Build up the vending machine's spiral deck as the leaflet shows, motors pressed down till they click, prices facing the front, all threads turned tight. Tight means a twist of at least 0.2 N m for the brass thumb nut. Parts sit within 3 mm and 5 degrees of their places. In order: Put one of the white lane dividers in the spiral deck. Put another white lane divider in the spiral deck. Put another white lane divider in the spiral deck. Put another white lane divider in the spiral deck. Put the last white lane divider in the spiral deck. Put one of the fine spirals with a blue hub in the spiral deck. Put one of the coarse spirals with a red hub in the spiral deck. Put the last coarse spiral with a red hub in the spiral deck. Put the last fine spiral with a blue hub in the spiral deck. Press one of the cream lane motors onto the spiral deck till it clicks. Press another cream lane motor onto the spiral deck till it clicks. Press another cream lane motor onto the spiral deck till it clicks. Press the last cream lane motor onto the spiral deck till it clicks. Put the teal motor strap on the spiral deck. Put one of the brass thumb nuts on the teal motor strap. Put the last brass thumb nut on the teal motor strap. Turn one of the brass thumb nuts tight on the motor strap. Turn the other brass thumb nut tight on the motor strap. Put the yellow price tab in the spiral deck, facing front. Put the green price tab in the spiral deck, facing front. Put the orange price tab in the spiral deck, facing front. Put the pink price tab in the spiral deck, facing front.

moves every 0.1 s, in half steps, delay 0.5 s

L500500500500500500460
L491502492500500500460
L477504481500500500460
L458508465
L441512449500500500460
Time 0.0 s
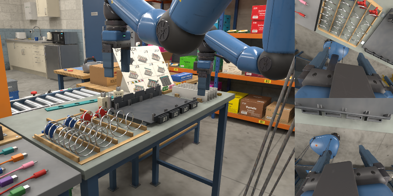C515 R559561497500600500540500592094e592521426 L477533446500600500540500592094e517499381

L432516435500500500460
L427518428500500500466
L428518424
L433518421
L437518419
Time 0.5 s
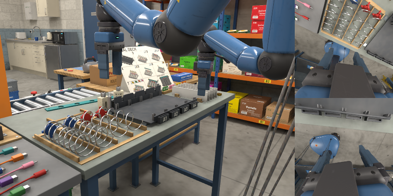C515 R559561497500600500540500592094e592521426 L469535439500600500540500592051e514500377

L438518417
L440520416
L442520414
L445518411
L449518412
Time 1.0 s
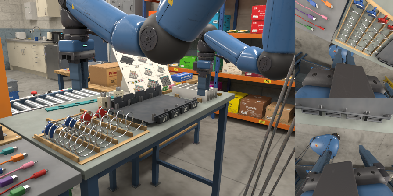C515 R559561497500600500540500592094e592521426 L450540418501600500540500592017e507503367

L451520410
L454520409
L457520405
L459520405
L461520404
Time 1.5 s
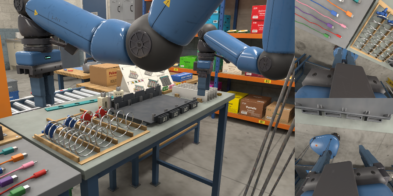C515 R559561497500600500540500592094e592521426 L434546394501600500540499592017e502504356

L465518403
L468518401
L470520402
L474520401
L478520399
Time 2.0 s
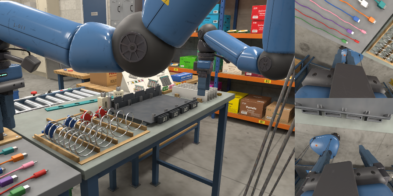C515 R559561497500600500540500592094e592521426 L422552368501600500540499592017e498504345

L482522400
L484522401
L488520410
L493516427
L499514449
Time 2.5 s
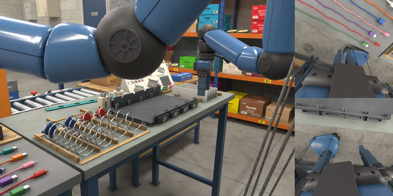C515 R559561497500600500540500592094e592521426 L414557341500600500540499592017e494502334

L500510469
L501506488
hold
L500498500
hold
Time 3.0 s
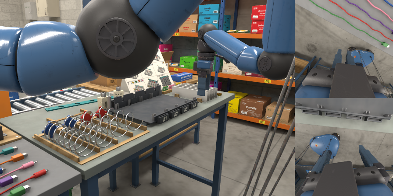C515 R559561497500600500540500592094e592521426 L412563319500600501540499592017e491500325

L500500500
hold
hold
B501497499
B504490495
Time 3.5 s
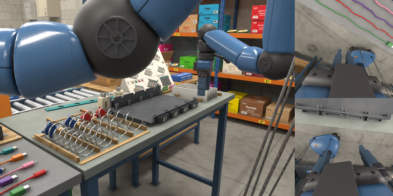C515 R559561497500600500540500592094e592521426 L412563317500600500540500592017e491500325

B507481491
B511471486
B514462482
B517454478
B519448476
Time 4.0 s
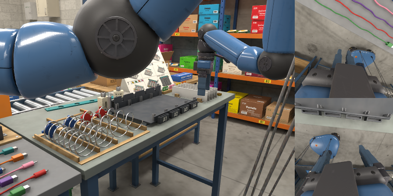C515 R560560498500600500540500592094e593521428 L411564319500600501540499592017e491500327

B521443473
B521440472
B522438471
B522438470
B522438470
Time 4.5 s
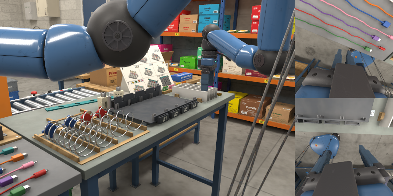C515 R570561523500600500547500588094e598521451 L410564356500600500547500588017e489500357

B521441472
B520445474
B518450476
L499500494 B516457479
B513465483
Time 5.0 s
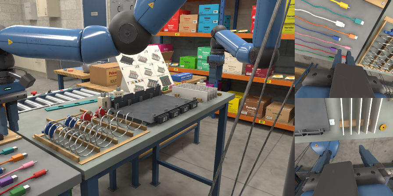C515 R591561560500600500556500583094e610521485 L412564412500600500556500583017e492500404

B510474487
B506483492
B503492496
hold
hold
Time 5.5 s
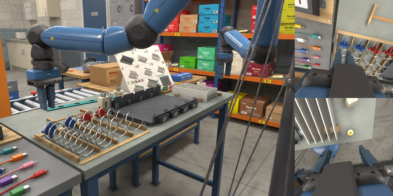C515 R609561588500600500563501577094e622521510 L419563455500600500563500578017e497500440

hold
hold
hold
R486504497500500500460 L494494511 B500500500
R466504487500500500460 L482490517
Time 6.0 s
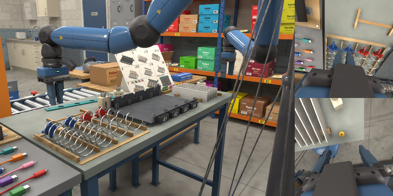C515 R613561591500600500564500576094e624521515 L420563462500600500564500577017e498500446

R444506474500500500460 L474492519
R425508466500500500460 L474500517
R414510464500500500460 L483506513
R410512463500500500462 L492508507
R410514463
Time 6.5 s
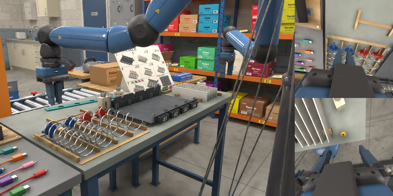C515 R609561590500600500564500576088e625521513 L418562464500600500564500577017e496498447

R410516463
R410516463
R414516464500498502500 L500500500500498500500
R427518470 L500500500
R443518478
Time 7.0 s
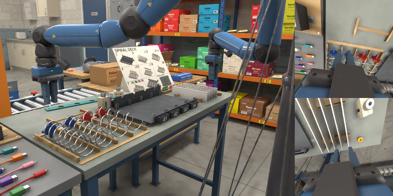C515 R586564580501600500564499577022e627520513 L414563466500600500564500577017e491493449

R468516487
R489512496
R500508500
hold
R500500500
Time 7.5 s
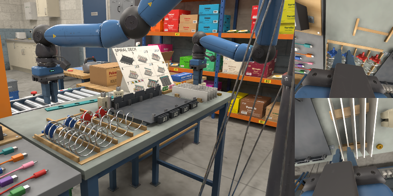C515 R565569572501600500564499577022e624521518 L414563466500600500564500577017e491494449

hold
hold
hold
hold
R499512504
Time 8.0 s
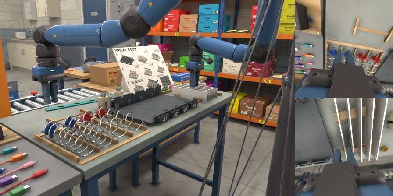C515 R564571571500600500564500577022e623521518 L414563466500600500564500577017e491494449

R498526508
R498536508498502500500
R497540504
R498532502
R500520500
hold
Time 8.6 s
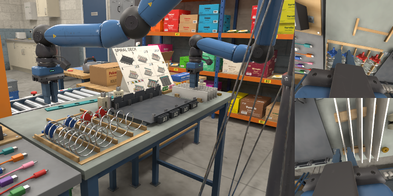C515 R564574572500600500564500577022e623521519 L414563466500600500564500577017e491494449

hold
hold
R500500500
R500500500500500500478 L500500500
hold
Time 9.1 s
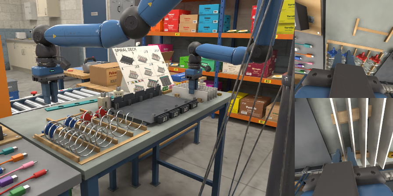C515 R563581572500600499564500577022e622521519 L414563466500600500564500577017e491494449

hold
hold
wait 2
R500496500
R500482500
R500462500
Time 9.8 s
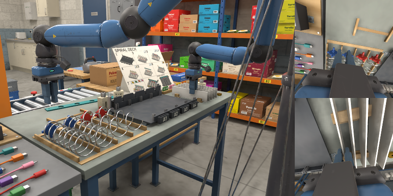C515 R563581572500600499564500577003e622521519 L414563466500600500564500577017e491494449

R499444496
R496432489
R486434468
R473446445
R461460424
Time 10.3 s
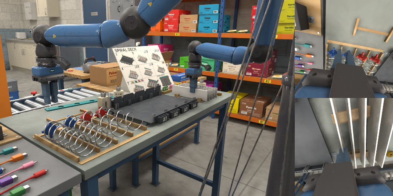C515 R563577573500600500564500577003e622521519 L414563466500600500564500577017e491494449

R453472414
R447484411
R444490415
R440494416
R438498415
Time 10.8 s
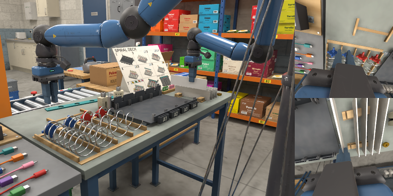C515 R558562561501600500564500577003e623521519 L414563466500600500564500577017e491494449

R436502417
R431504420
R429506422
R428508424
R426508425
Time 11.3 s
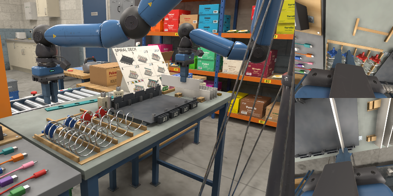C515 R542559538501600500564499577003e617520520 L414563466500600500564500577017e491494449

R423510427
R421512430
R420514434500500502500
R419514438
R420516442
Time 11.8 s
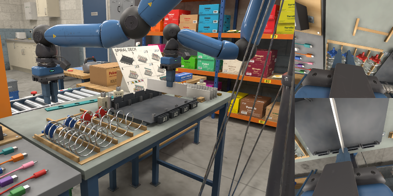C515 R523561517501600500564499577003e601518518 L414563466500600500564500577017e491494449

R430516453
R446516464
R467516481
R487514493
R498508500
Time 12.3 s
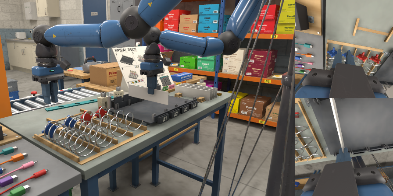C515 R502564499501600500564499577003e580509511 L414563466500600500564500577017e491494449

hold
hold
hold
hold
hold
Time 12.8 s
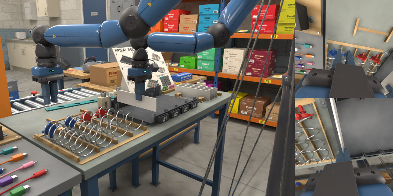C515 R494568494500600500564500577003e572504508 L414563466500600500564500577017e491494449

hold
R495506505
R492512509500498500500
R492518507
R495524503
R500528502
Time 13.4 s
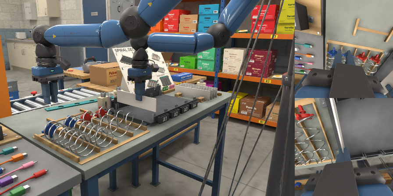C515 R494568494500600500564500577003e572504508 L414563466500600500564500577017e491494449

R500530500
R500526500
R500516500
hold
hold
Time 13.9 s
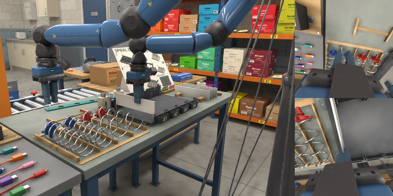C515 R492573495501600500564500577003e570502509 L414563466500600500564500577017e491494449

hold
R500502500502500500519
hold
hold
hold
hold
